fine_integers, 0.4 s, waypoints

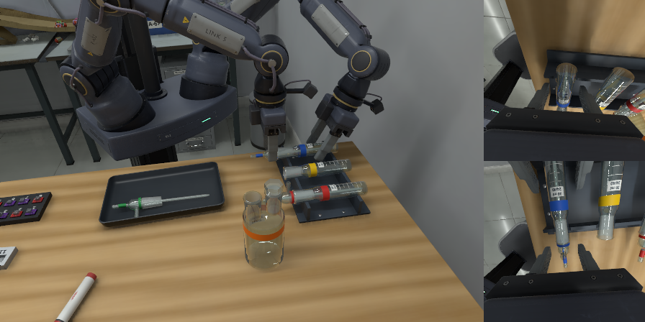R 500 20 58, 0 0 -100, 83 -56 0, 51. L 562 115 45, -25 -36 -90, 83 -56 0, 57. Camera 968 -453 498, -63 52 -58, 66 75 -5
49996,1952,5849,27710,14725,-48,5126,56233,11507,4534,25400,13448,-5889,5688

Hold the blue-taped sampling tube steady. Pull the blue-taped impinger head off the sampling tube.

49995,1963,4649,27798,14572,27,5126,56098,11369,4134,25466,13392,-5783,1688
